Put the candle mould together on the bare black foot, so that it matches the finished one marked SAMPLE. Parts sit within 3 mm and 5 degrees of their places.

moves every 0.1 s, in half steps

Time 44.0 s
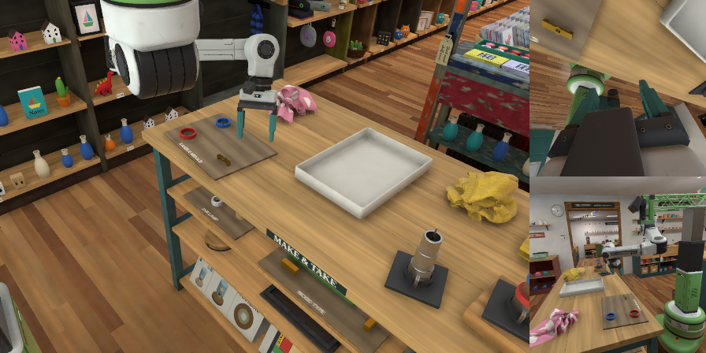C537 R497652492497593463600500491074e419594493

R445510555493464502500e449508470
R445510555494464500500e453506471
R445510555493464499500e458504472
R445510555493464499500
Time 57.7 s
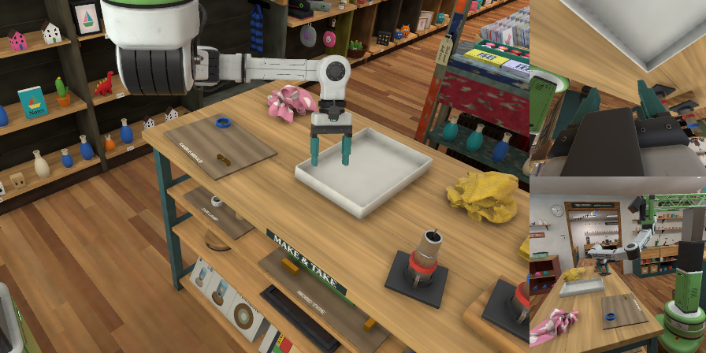C537 R547655468504592461600500508070e463604498

R432498587510514501500
R432500587510512501500e442472510
R432500587510512501500e445468510
R432500587510514501500
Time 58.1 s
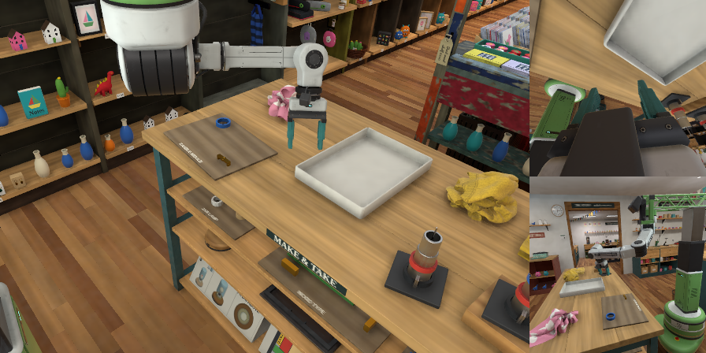C537 R532655487500595468600499499070e450599500

R432500587510514501500
R434498588511512499500
R434498588511512499500e453472501
R432500587511512499500e455470499
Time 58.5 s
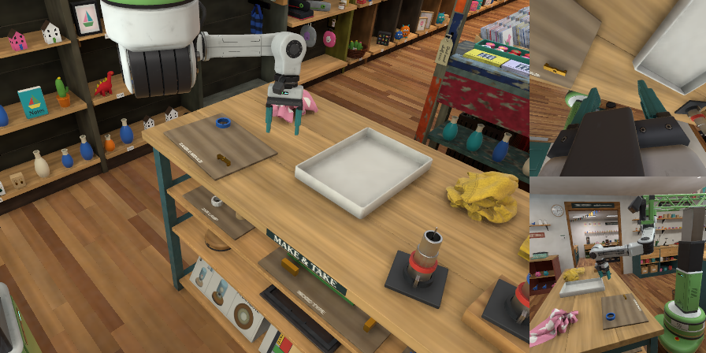C537 R518655506498597475599500489070e439594500

R432500587511514499500e462476498
R434500588511514499500e462480495
R434500588510512498500e466480496
R434498588510512498500e469478496
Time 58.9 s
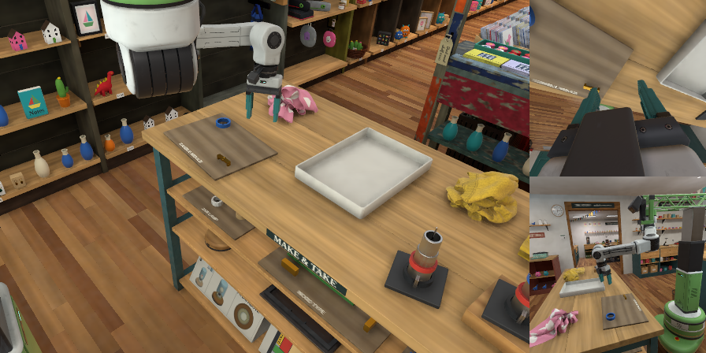C537 R501656528497599484598499478070e431589500

R433498585510512498500
R435500587510512498500
R434500588511514497500
R434502588513514498500e486488498
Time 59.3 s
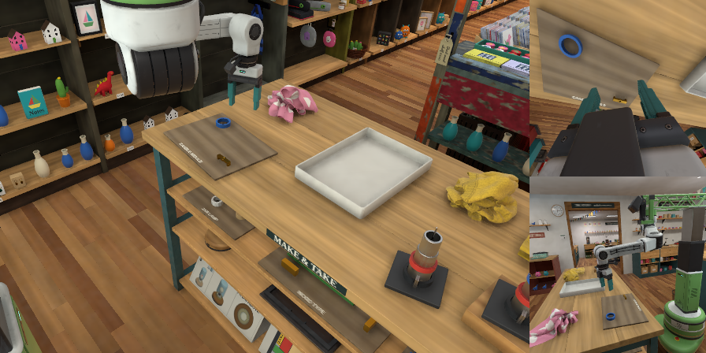C537 R487656546498600491595499468070e426587499

R433506585511512497500e492488500
R439520582510512498500
R441538577510512498500
R454562563508510497500
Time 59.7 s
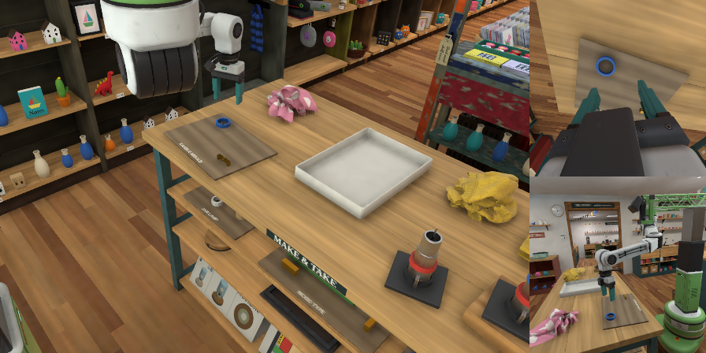C537 R473662564499600498592500460070e426587499

R467578546506506497500
R483570525
R495552509
R500528500503500500500
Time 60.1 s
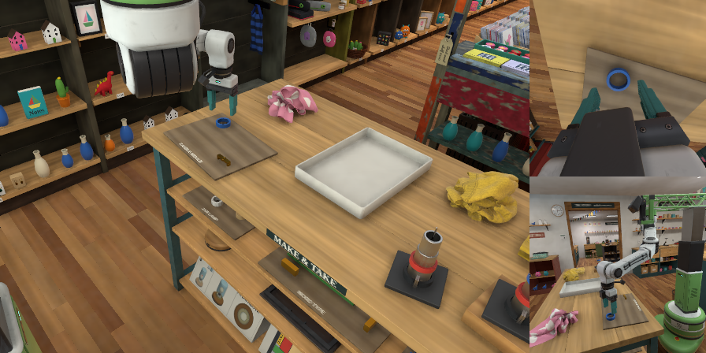C537 R470674568500600499591499458070e432594498

hold
R501502499
hold
hold
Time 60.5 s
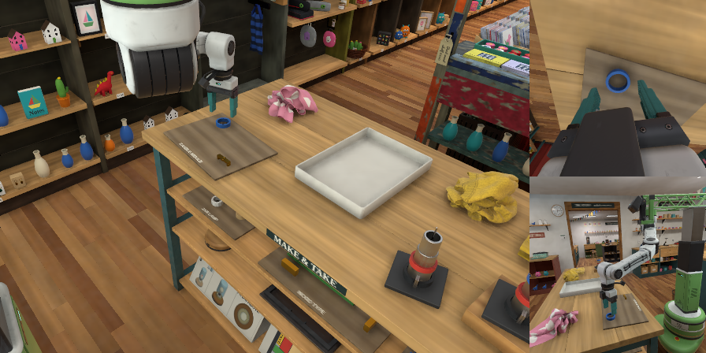C537 R470675568500600500591500458070e432595498

R501510499
R501524499
R501536499
R500542500
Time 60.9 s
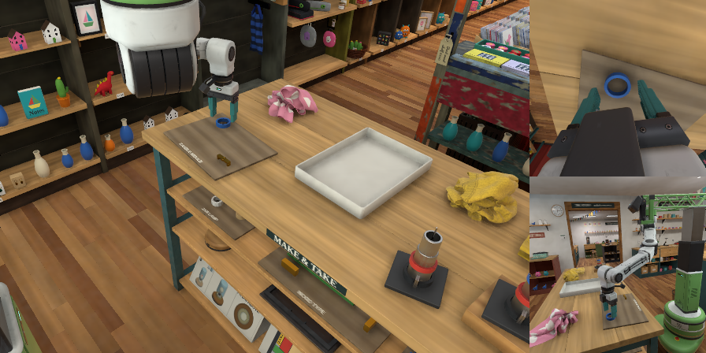C537 R470681568500600500591500458070e434598498

R500538497
R501528499500500500475
R500514500
R500506500
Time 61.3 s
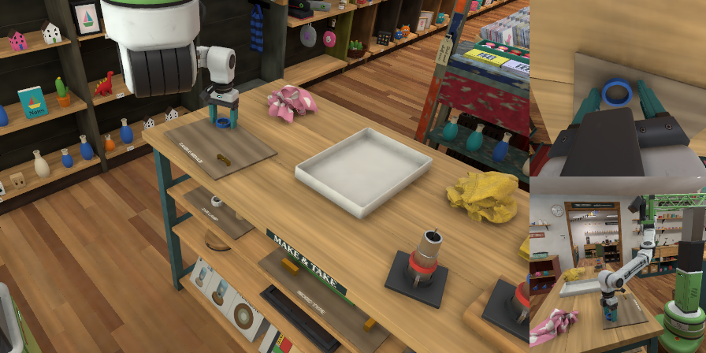C537 R470686568500600500591500458068e437601497

hold
hold
hold
hold
R499478499500500500492e487482505
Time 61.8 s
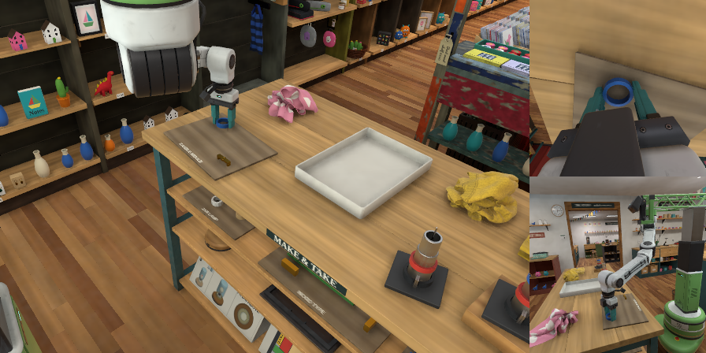C537 R470687568500600500591500458051e437601497

R501454496
R513430482500502500500
R531420460
R544430440500502500500
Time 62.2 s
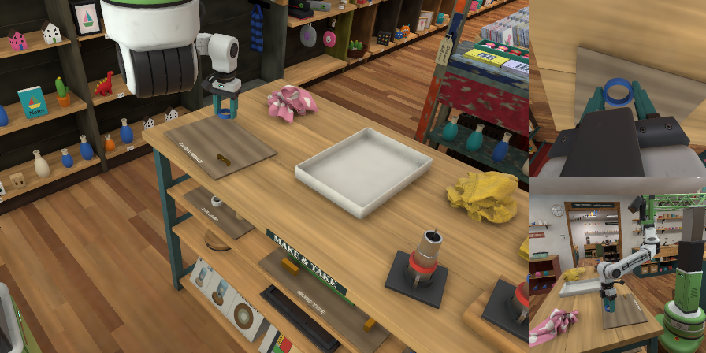C537 R472676565500600500590500457051e429594497

R554450425500504500500e464478495
R562466416497504500500e479484497
R564476412497504500500e489492498
R566482412499504499500e497496500
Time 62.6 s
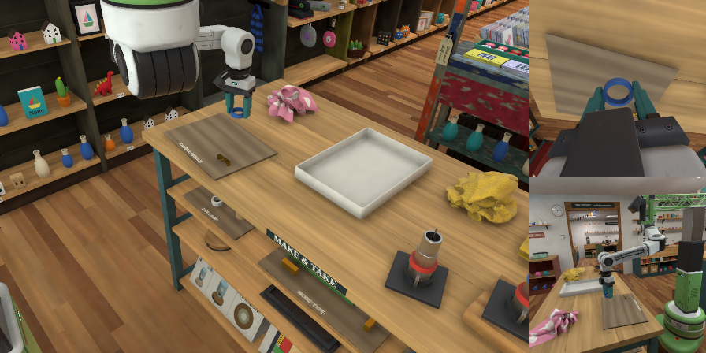C537 R486665547500600501589500455051e423591496

R566484412499504499500
R566484412
R566484412499504501500
R566484412499506501500e527498511
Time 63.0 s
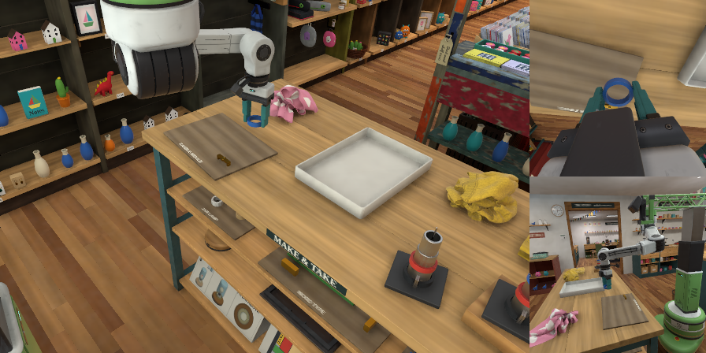C537 R500662528500600500588500453051e425591497

R566484412e532498513
R565482413499504499500e537502512
R566482412499504499500e545502513
R565484413500504500500
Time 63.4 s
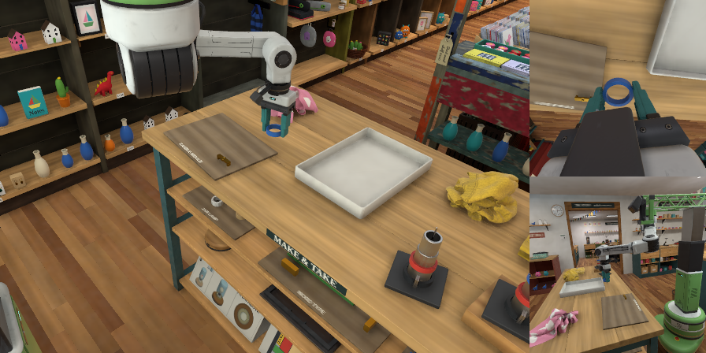C537 R514658509500600500586500450051e433591500

R564484412500504500500
R565484413500504500500
R565484413500504500500e573500512
R565484413499504499500
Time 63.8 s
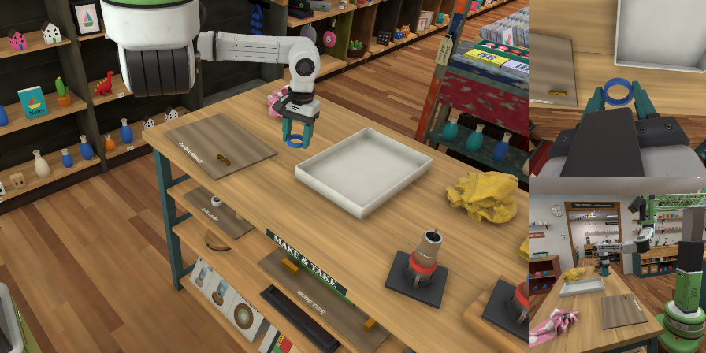C537 R527655493500600501585500448051e447592502

R564482412499504499500
R564482412500504500500
R566484412500504500500e595498497
R565484413499504499500
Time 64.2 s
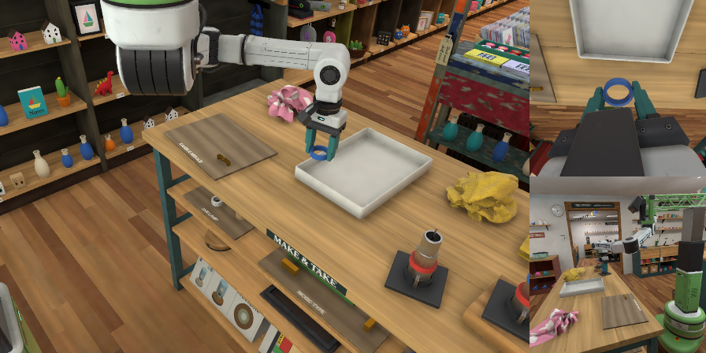C537 R542651472500600500583500445051e466593502

R565484413499504499500
R564484412500504500500
R565484413500504500500e602496471
R565484413500504500500e600490467
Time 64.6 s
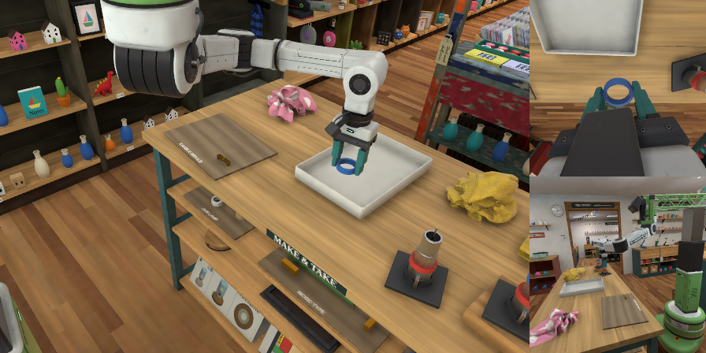C537 R557648453500600500582500442051e487593498

R565482413500504500500e599490460
R564482412499506499500e594494453
R564484412e590490449
R565484413499504499500
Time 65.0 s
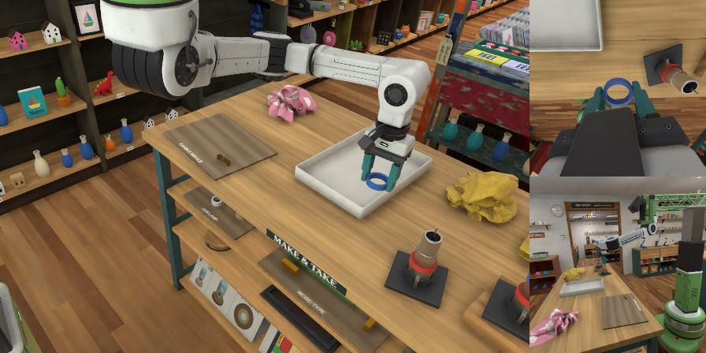C537 R569645437500600500580500440051e508591488

R565484413500504500500
R564484412501504499500
R562484413501504499500e576484428
R561486418500504497500e567482429
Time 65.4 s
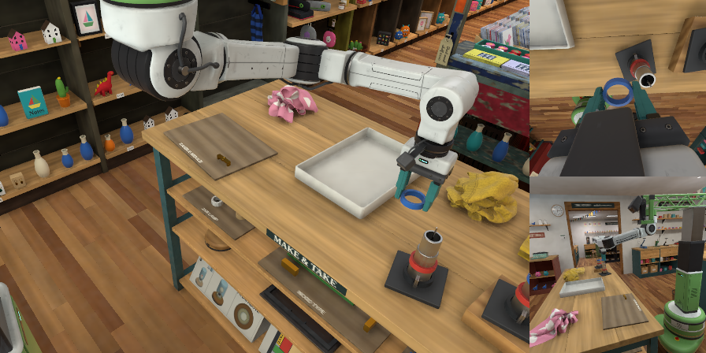C537 R585641416499600500578501437051e526588473

R556494426499504499500e556486432
R537512450
R519524476
R505520494
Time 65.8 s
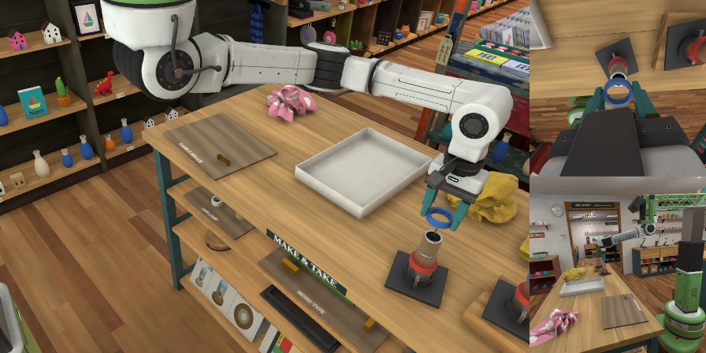C537 R593642405499600500577500436051e534587462

hold
hold
hold
R499516499
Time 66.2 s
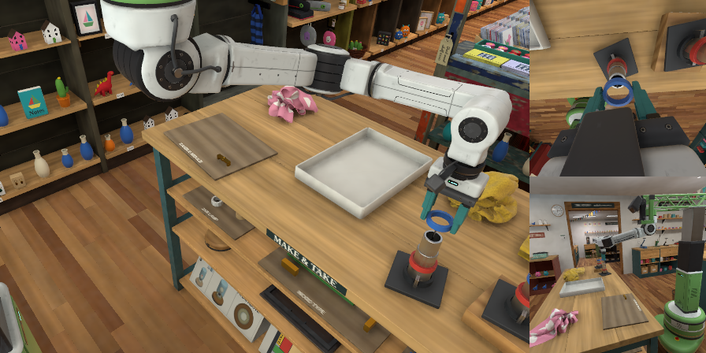C537 R593644404500600500577500436051e534588462

R497532500
R497538500
R500534500
R499528499
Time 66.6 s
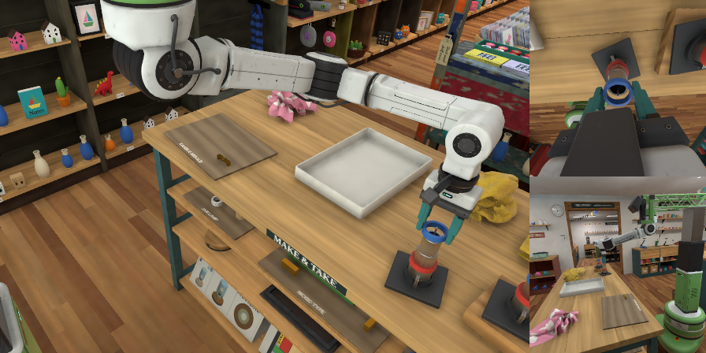C537 R593652404500600500577500436051e534592461

R500522500
R500526500
R499532499e500508497
R499534499
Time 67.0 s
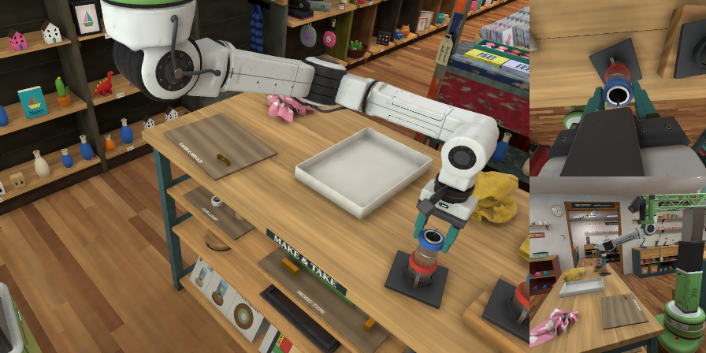C537 R593658404500600500577500436051e533595461

R500532500
R500526500
R500516500
R499508499
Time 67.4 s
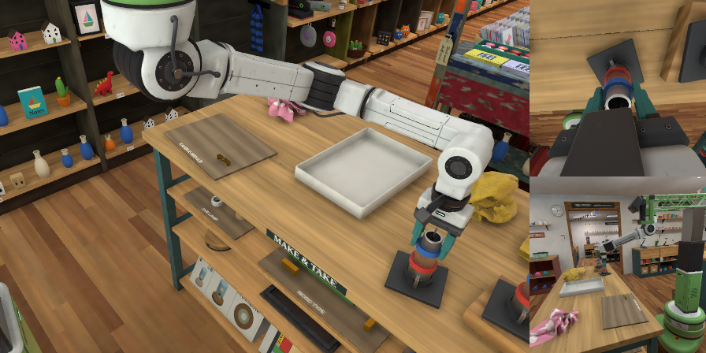C537 R593663404500600500577500436051e533597460

hold
hold
R500498500500500500519
hold
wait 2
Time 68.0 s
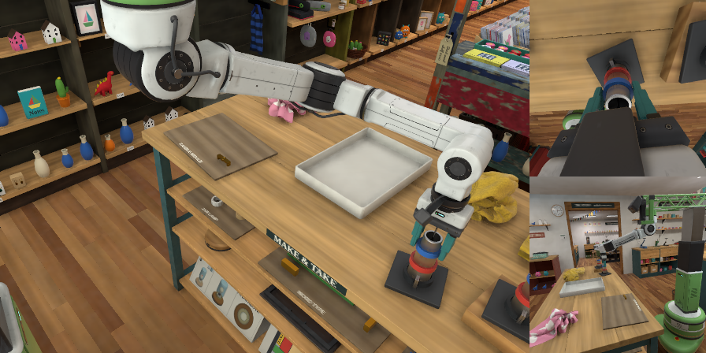C537 R593663404500600500577500436056e532597460

hold
hold
R500496500
R500478500
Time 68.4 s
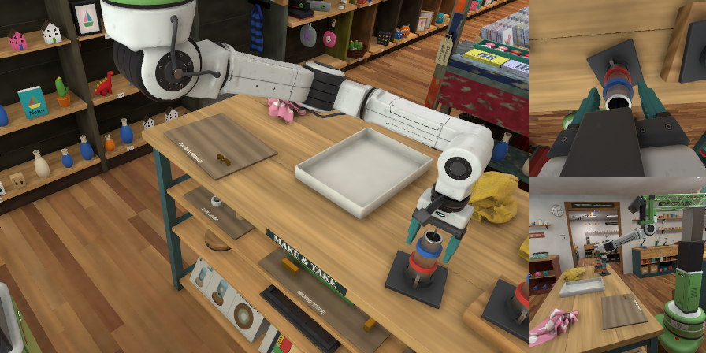C537 R593663404500600500577500436070e533597460

R497454500
R492424506
R485406513e499452528
R466414531500502500500
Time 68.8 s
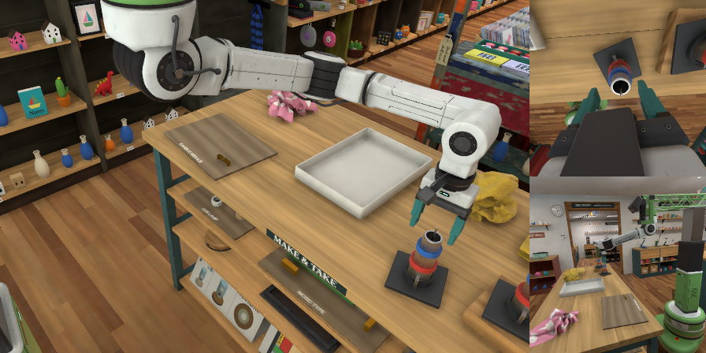C537 R591649406500600500577500436070e533591464

R447440547
R432474563
R423504570500502503500e429512573
R419518575500504503500e420512573
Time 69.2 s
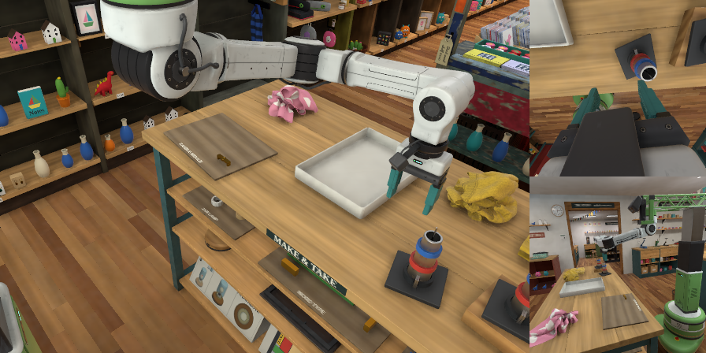C537 R578642418500600500576500435070e521589478

R416518575e413514569
R416518575500502500500e408514563
R417520573500504500500e402514557
R419520575e398512550
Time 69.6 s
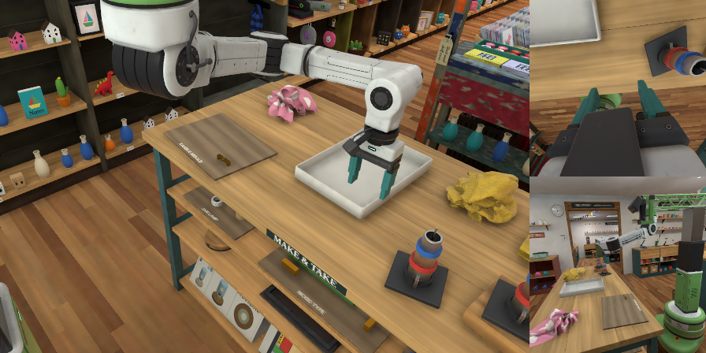C537 R562645432501600500575499434070e501592492

R419518575500502503500e395508545
R419516575500502503500e392504539
R417518573500502500500e384502533
R417518573500502500500
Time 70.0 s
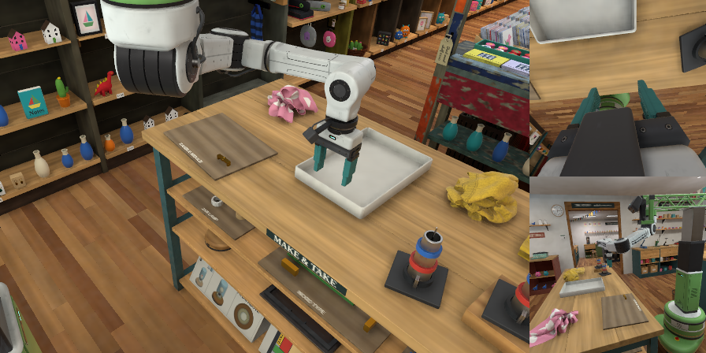C537 R543649450501600500573499432070e477593501

R419516575501504501500
R420516573
R420518573500502500500e383488502
R419518575500502500500e384482494
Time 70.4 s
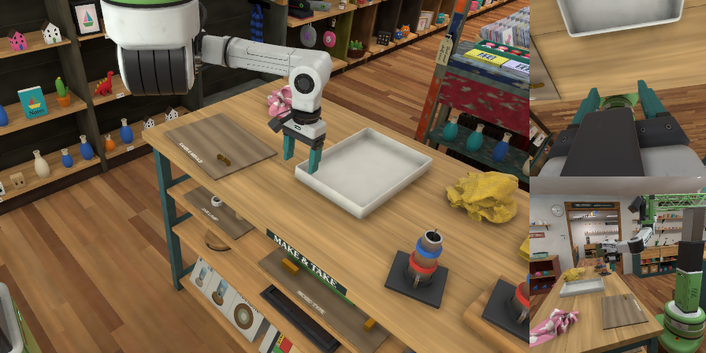C537 R527653464501600500572500430070e451592503

R417516573
R417516573500502503500
R420516573499504501500
R420516573500504500500e404480469
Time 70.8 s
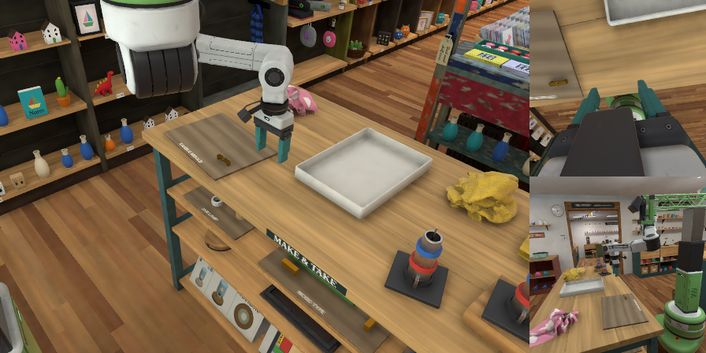C537 R509657480500600500571500429070e427589498

R419516575e413478467
R419518575501502501500e420480466
R419518575
R419516572500502500500
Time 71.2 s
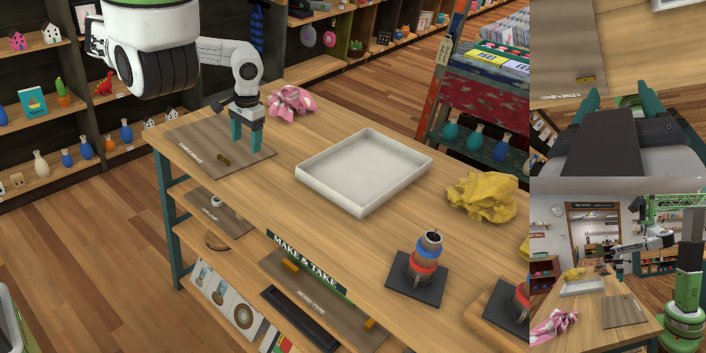C537 R490661498500600500569500428070e409585491

R423520570500502500500
R435536560500502500500
R453554543500502500500e484516482
R474556523
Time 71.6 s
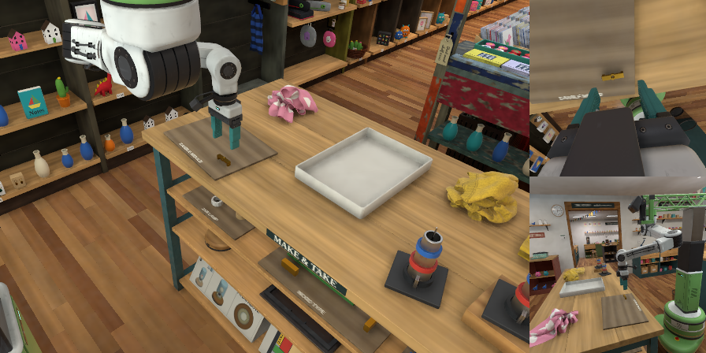C537 R476669510500600499568499426070e401587484

R490548508
R499528501
hold
hold
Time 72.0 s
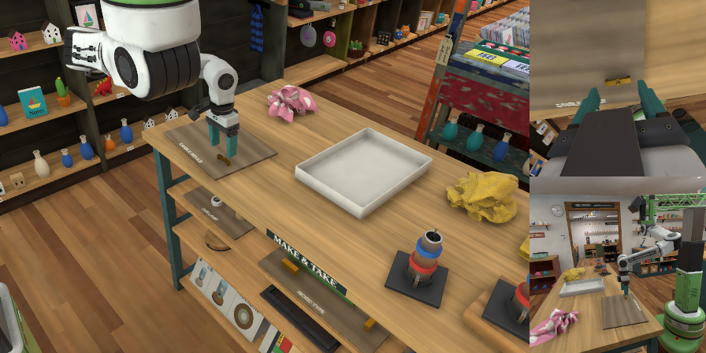C537 R474675512500600500568499426070e401590483

hold
R500510500
R500524500
R503538500
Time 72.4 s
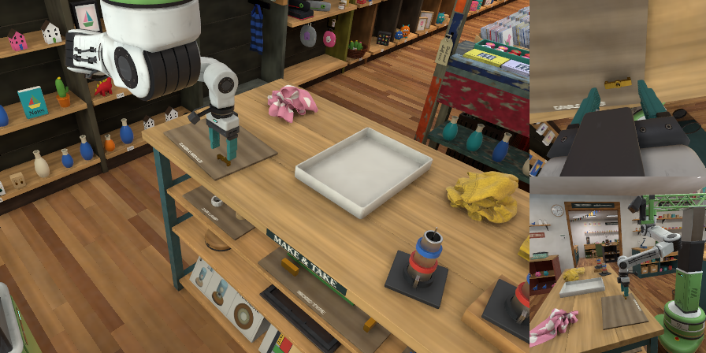C537 R474678512500600500568500426070e402592483

R503542500
R501536499
R499526499
R500514500
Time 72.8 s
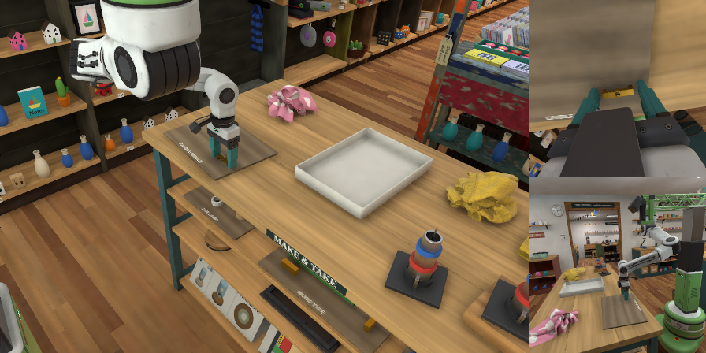C537 R475686511500600500568500426070e404597483

hold
R500500500
R500500500500500500478
hold
R500500500
hold
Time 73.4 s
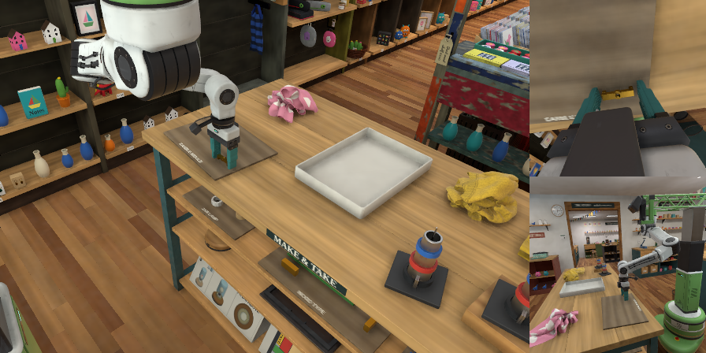C537 R475686512500600500568500426062e404597483

hold
hold
hold
R500500500500500500493
R500500500500500500504
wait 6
R500478500
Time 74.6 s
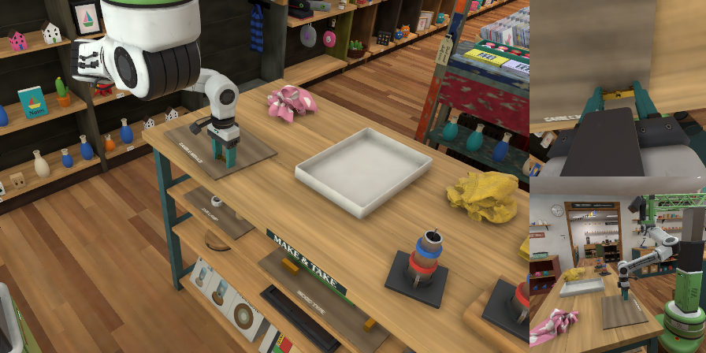C537 R475686512500600500568500426053e404597483

R504452496e493470507
R519428482500498500500e496460513
R537420466e505462518
R554428449500496500500e521474524
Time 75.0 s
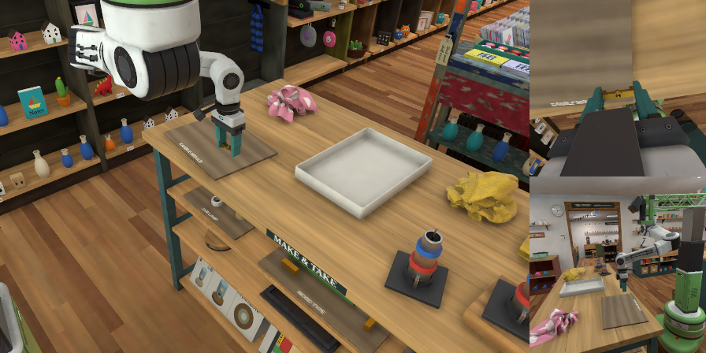C537 R480671507500600500569500427053e403590485

R568446437500494500500e535488529
R577462430500494500500e553502534
R580472427500494500500e565512535
R581476425500494500500e574518535
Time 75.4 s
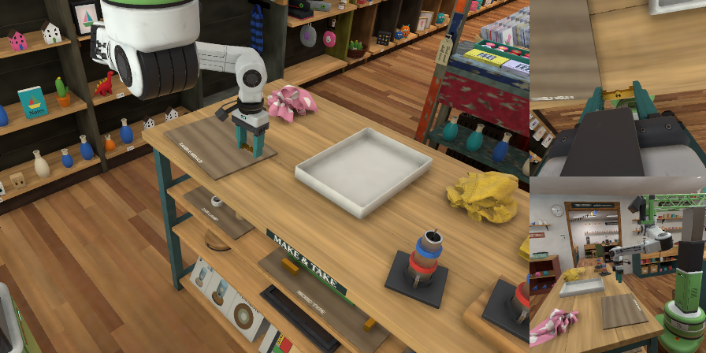C537 R497663492500600500572500431053e413589492

R581478425500494500500e582518534
R581480425499492499500e589516532
R580480424499492499500e598520526
R581478425500494500500e606520523
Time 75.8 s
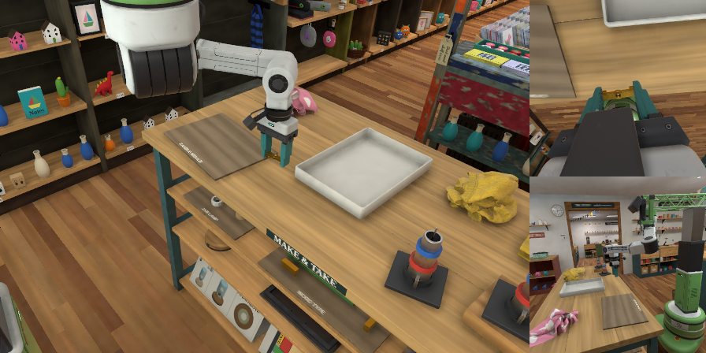C537 R514659476500600500576500435053e433593499

R581478425500494500500e611518517
R581478425499494499500e615516510
R581478425499494499500e616514503
R581478425500494500500e620512495
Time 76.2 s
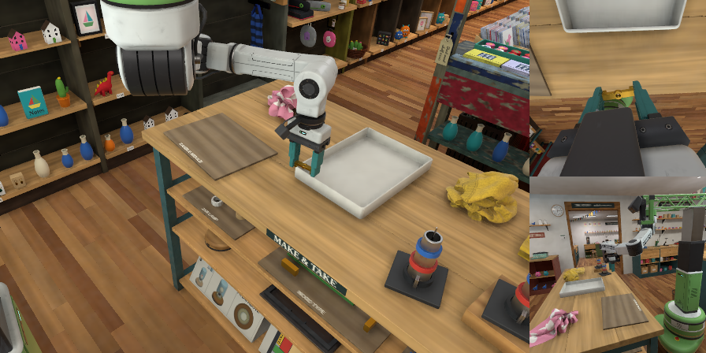C537 R532654460500600500579500438053e457597502

R580478427500494500500e620508487
R580478427500494500500e618504480
R581478425500492500500e616500473
R580478424499492499500e613496465
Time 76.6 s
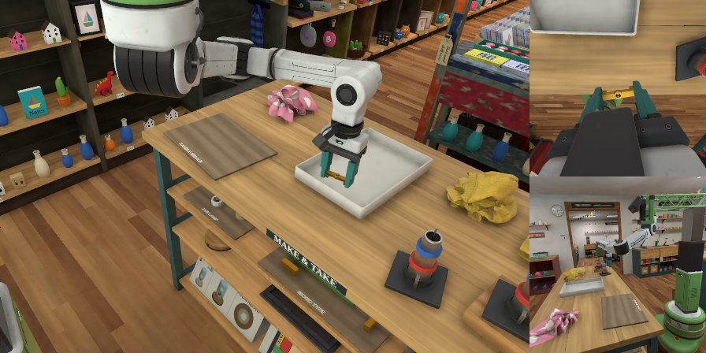C537 R550649444499600500582501443053e484598497

R578480425500494497500e608492458
R580480427500494497500
R581478425500494500500
R581478425500494500500
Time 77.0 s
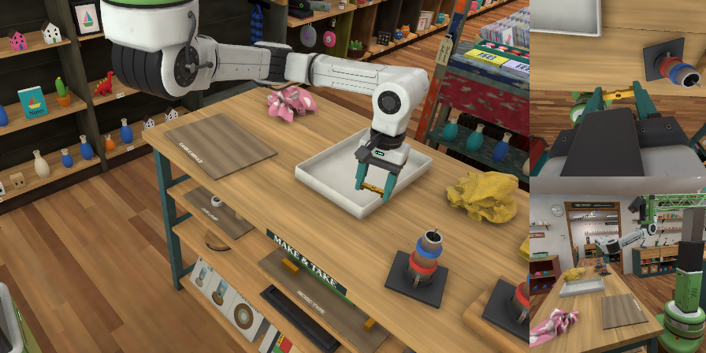C537 R567645428499600500584501446053e507596487

R581478425500494497500e589482438
R580478427500494497500e583476435
R580478427500494497500e579474431
R577482430500494500500e571476427
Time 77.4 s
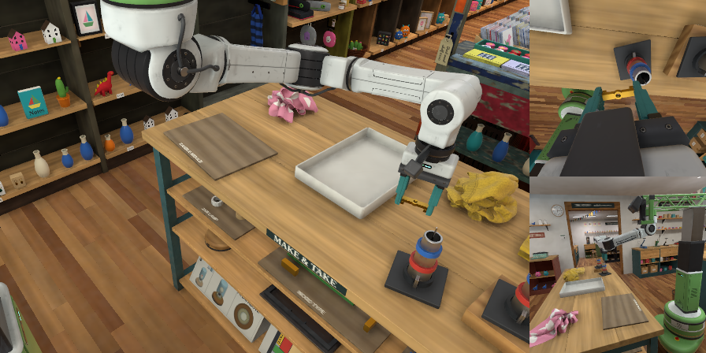C537 R582641414500600500587500450053e525592473

R569488439500494500500e560480430
R548506459
R523522480500498497500
R507520495
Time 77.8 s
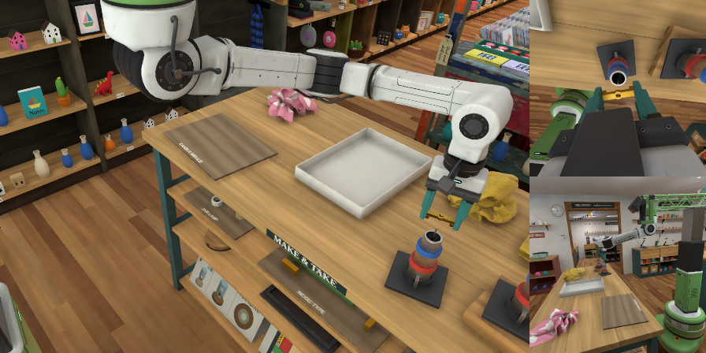C537 R593643404500600500588500453053e534590462

hold
hold
hold
hold
R501512501
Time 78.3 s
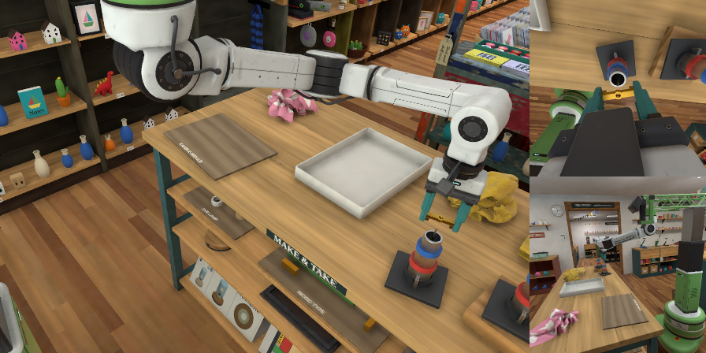C537 R593643404500600500588500453053e534591462

R501524501
R500526500
R500522500
R500524500
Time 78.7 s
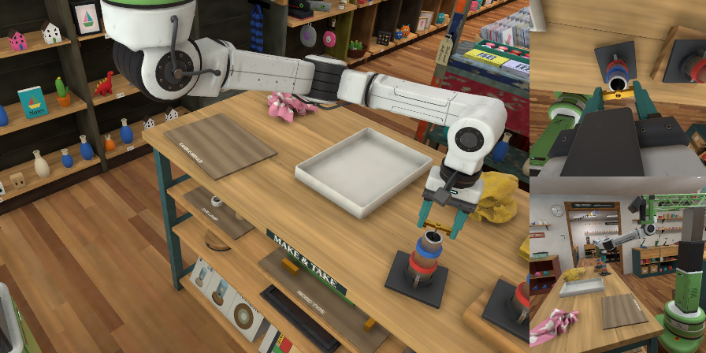C537 R593648404500600500588500453053e533593461

R500524500
R500522500
R500520500
R499516499
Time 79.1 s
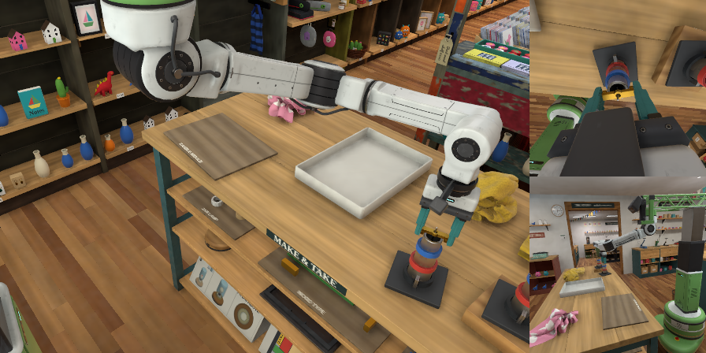C537 R593654404500600500588500453053e533596461

R499512499
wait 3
R500498500500500500517
hold
hold
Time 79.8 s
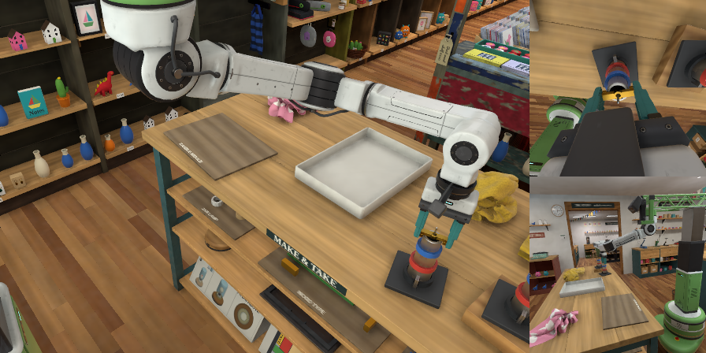C537 R593655404500600500588500453053e532597460

hold
hold
hold
hold
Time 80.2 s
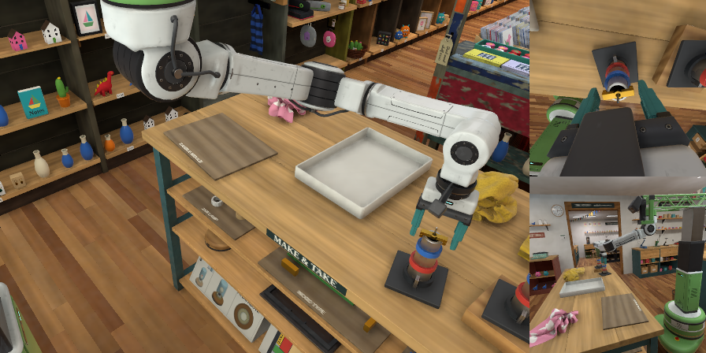C537 R593655404500600500588500453070e532597460

hold
R500492500
R500476500e504482504
R500456500500500500524e507470507
R499434501
